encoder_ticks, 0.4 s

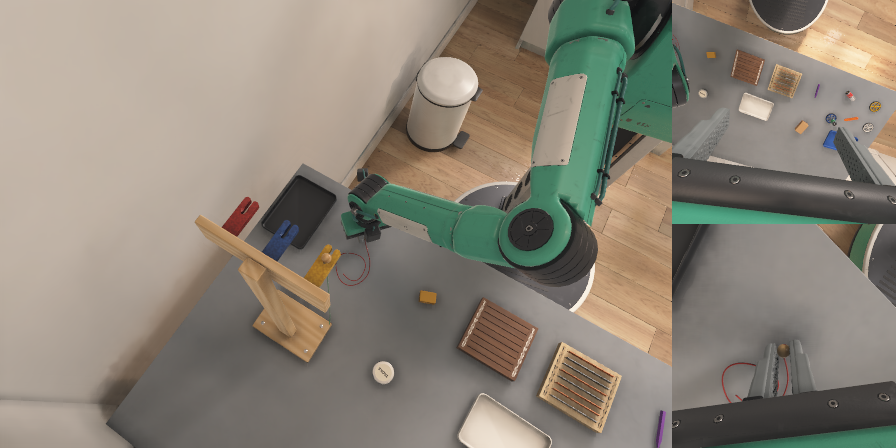R joints 83 -7 134 108 116 52 27, 378 -483 828, 1 1 -100, -63 77 0, 13. L joints 133 24 -89 101 -47 100 -99, 417 40 1463, 0 0 -100, 0 100 0, 110. Torso joints 778. Camera 770 -394 1836, -36 -15 -92, -38 93 -1
2993,1969,3571,3276,3366,2637,2360,13,3564,2324,1039,3196,1511,3187,922,110,778

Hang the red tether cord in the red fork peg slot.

3060,1962,3549,3340,3332,2659,2402,0,3564,2324,1039,3196,1512,3187,922,110,778
